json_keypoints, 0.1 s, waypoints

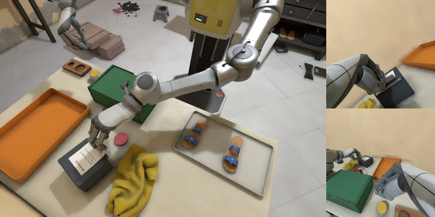R 637 -367 180, 0 58 -82, 100 0 0, 0, tips 18 44 134, 25 55 136, 6 54 135, -11 56 132. L 923 -76 107, 55 -15 -82, -79 21 -57, 0, tips 17 -42 133, 24 -56 135, 6 -58 134, -12 -54 130. Base. Camera 1038 203 619, -52 -26 -81, -47 88 2
{"right": {"points": [636.8, -436.4, 277.7, 626.7, -367.1, 179.7, 646.7, -367.2, 179.7], "thumb": [17.5, 44.4, 134.2], "index": [24.7, 55.2, 135.5], "middle": [6.3, 54.1, 135.1], "ring": [-11.3, 55.8, 131.5]}, "left": {"points": [856.4, -58.6, 205.9, 914.6, -74.0, 101.6, 930.5, -78.2, 113.0], "thumb": [17.3, -42.3, 132.8], "index": [24.4, -56.5, 134.5], "middle": [6.2, -57.9, 134.3], "ring": [-11.7, -53.6, 130.0]}, "base": [0.0, 0.0, 0.000]}

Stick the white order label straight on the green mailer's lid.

{"right": {"points": [635.4, -436.1, 278.0, 625.4, -366.8, 180.0, 645.4, -366.8, 180.0], "thumb": [17.5, 48.4, 133.2], "index": [23.8, 52.1, 134.3], "middle": [6.3, 53.1, 134.3], "ring": [-11.3, 56.4, 131.5]}, "left": {"points": [859.0, -60.4, 245.7, 926.8, -77.7, 147.7, 941.6, -81.6, 160.7], "thumb": [16.5, -51.1, 129.5], "index": [24.1, -51.4, 132.8], "middle": [6.3, -55.2, 133.0], "ring": [-11.7, -53.1, 130.7]}, "base": [-0.1, -0.1, 0.000]}
